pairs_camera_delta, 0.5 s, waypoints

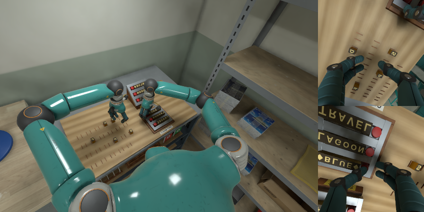R -81 54 940, -16 68 71, -49 57 -66, 18, tips 0 -17 145, 12 19 147, -12 18 146. L -225 73 843, -13 65 75, 85 46 -25, 32, tips 0 25 145, 12 -24 146, -12 -24 147. Base. Camera 1657, 14 -65 -75

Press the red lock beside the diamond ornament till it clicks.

R: position x=+33 y=-34 z=-6 rotation rx=-0.9 ry=-0.5 rz=+0.1 grip=+42 thumb thumb_x=+0 thumb_y=-23 thumb_z=+1 index index_x=+0 index_y=+19 index_z=+0 middle middle_x=+0 middle_y=+20 middle_z=+1 | L: position x=+0 y=-2 z=+0 rotation rx=+0.0 ry=-0.1 rz=+0.1 grip=-1 thumb thumb_x=+0 thumb_y=+0 thumb_z=+0 index index_x=+0 index_y=+1 index_z=+0 middle middle_x=+0 middle_y=+0 middle_z=+0 | base forward=+0 left=+0 turn_left=+0.0
